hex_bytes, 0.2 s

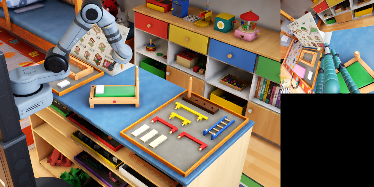R -87 891 1713, -2 50 87, 100 -1 3, 26. Base. Camera 1106, 0 55 83, 100 -1 0

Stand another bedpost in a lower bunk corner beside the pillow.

7365BD7D2A0C7F56C0DCF800800800
